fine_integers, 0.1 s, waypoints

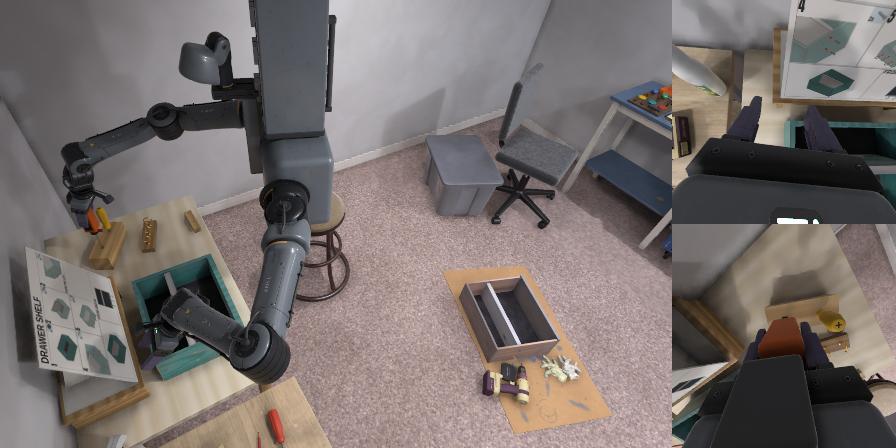R 721 -205 1110, 25 -3 -97, -11 -99 0, 46. L 451 362 1116, 63 13 -77, 21 -98 0, 60. Base. Camera 93 968 2222, -16 -67 -72, -98 18 5
72067,-20483,111045,30961,-1723,3911,4621,45057,36205,111611,-28728,-3042,-10428,6032,0,0,0

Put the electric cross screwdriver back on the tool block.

72105,-20390,109145,30985,-1866,3954,3637,45106,36133,111606,-28733,-2978,-10431,6032,40,10,3
